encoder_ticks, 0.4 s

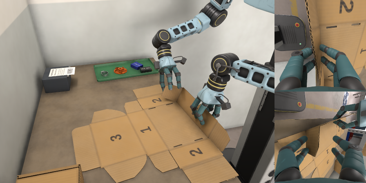R joints -6 27 -17 96 70 -71 -82, 358 -116 74, 0 71 -70, 1 70 71, 63, tips 19 -40 131, 19 40 131, -19 40 131, -19 -41 131. L joints 5 21 -62 106 4 -84 -116, 302 47 36, 21 0 -98, 98 1 21, 0, tips 19 4 130, 19 -9 130, -19 -6 130, -19 7 130. Torso joints 818. Base. Camera 666 579 554, -19 -81 -55, -97 23 -1
1979,2358,1852,3141,2839,1236,1111,63,19,-40,131,19,40,131,-19,40,131,-19,-41,131,2108,2292,1346,3249,2090,1098,730,0,19,4,130,19,-9,130,-19,-6,130,-19,7,130,818,0,0,2048

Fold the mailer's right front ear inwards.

2009,2306,1789,3160,2763,1256,1190,64,19,-40,131,19,40,131,-19,40,131,-19,-40,131,2109,2294,1344,3249,2092,1099,725,0,19,-12,121,19,20,112,-19,21,112,-19,-21,113,818,0,0,2048
